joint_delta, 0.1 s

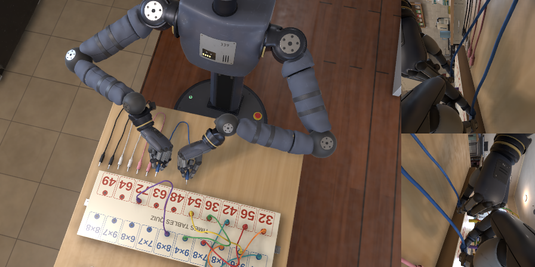R joints 58 50 -61 126 46 -46 -25, 534 -75 68, 76 6 -65, 3 99 12, 1, tips 13 36 124, 16 59 125, 7 45 65, -10 42 58, -21 41 53. L joints 64 38 -76 126 21 -60 2, 524 22 38, 75 9 -66, -22 97 -12, 0, tips 14 -35 124, 16 -57 126, 6 -44 68, -9 -40 60, -21 -40 54. Torso joints 644. Base. Camera 842 189 1291, -35 -13 -93, -31 95 -1

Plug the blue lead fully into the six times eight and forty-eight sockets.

R540464538451573439588499t501503499i500496499m500500500r500500499l500500500 L528488559475618467553499t501493498i501507498m500500498r499499499l500499498 B500500500
